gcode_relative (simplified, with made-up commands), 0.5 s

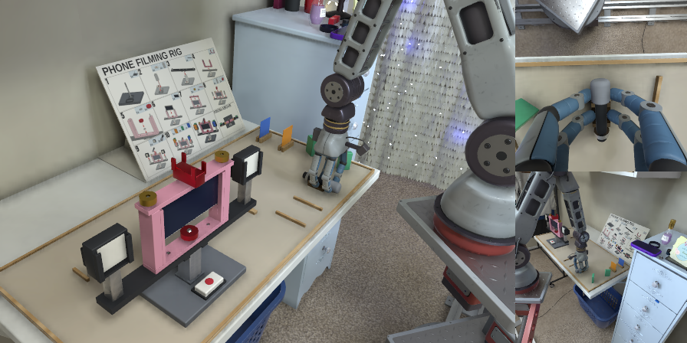R 471 -293 851, -1 1 -100, 79 62 0, 22, tips 19 -19 147, 18 18 147, -18 17 147, -18 -17 147. Base. Camera 940 519 1429, -28 -80 -52, -96 28 7

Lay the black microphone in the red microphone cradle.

G91 G1 X19.4 Y13.5 Z46.8 A0.0 B0.0 C0.0 S6.9
M100 (index) 0.0 0.4 -0.9
M100 (middle) 0.0 2.0 1.6
M100 (ring) 0.0 -2.0 1.7
